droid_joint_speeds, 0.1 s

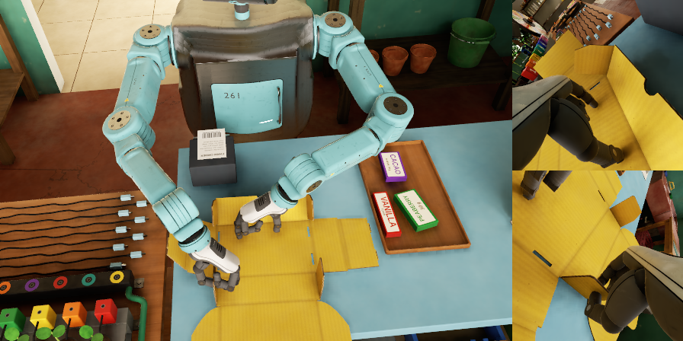R joints 93 13 -73 46 83 -66 -57, 697 -102 897, 27 -25 -93, 18 96 -20, 0, tips 18 36 106, 19 52 107, 6 44 70. L joints 88 22 -80 82 94 -59 -28, 539 -1 876, 0 0 -100, -12 99 0, 51, tips 15 -1 124, 15 -92 125, 6 -43 74. Torso joints 226. Base. Camera 1199 -13 1796, -68 2 -73, 7 100 -4

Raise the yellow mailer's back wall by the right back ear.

[0.00, 0.20, -0.02, 0.43, -0.05, -0.06, 0.26, 1.00, 0.000, 0.000, 0.000, 0.000, -0.003, -0.009, 0.000, 0.000, 0.000, 0.00, 0.00, 0.00, 0.01, 0.00, 0.00, 0.01, 0.62, 0.000, 0.000, 0.000, -0.010, 0.004, -0.008, 0.000, 0.000, 0.000, 0.000, 0.000, 0.000, 0.00]
